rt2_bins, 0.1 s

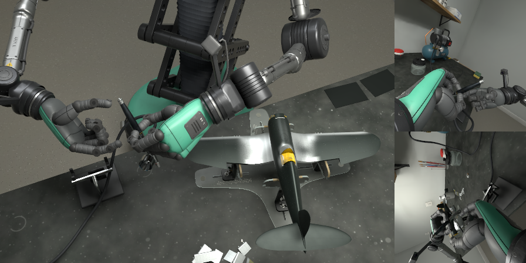R 609 85 167, -37 88 28, 56 46 -69, 40, tips 15 9 124, 15 84 125, 6 44 74, -10 40 66, -21 39 60. L 612 135 175, 16 -87 -47, -98 -9 -16, 0, tips 16 -36 105, 19 -55 107, 6 -45 63, -11 -42 56, -22 -42 51. Camera 924 389 748, -52 -22 -83, -39 92 0

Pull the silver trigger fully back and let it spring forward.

0 128 135 129 129 129 127 150 128 128 128 128 128 128 128 128 128 128 128 128 128 128 128 128 128 128 128 128 128 255 128 128 128 128 128 128 128 128 128 128 128 128 128 128 128
